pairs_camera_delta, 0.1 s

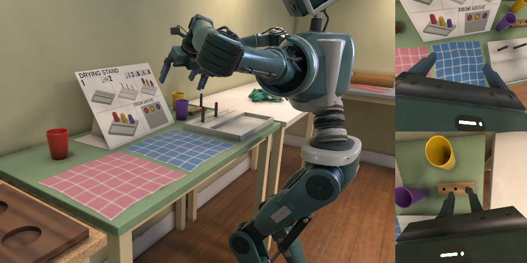R 17 -230 1681, -34 85 41, 39 -27 88, 32. L -69 -184 1109, -38 61 69, 80 -16 58, 110. Base. Camera 436, 3 -95 -31

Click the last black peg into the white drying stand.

R: position x=-3 y=-6 z=+16 rotation rx=+0.2 ry=+0.0 rz=+0.1 | L: position x=+0 y=+0 z=+0 | base forward=+0 left=+0 turn_left=+0.0
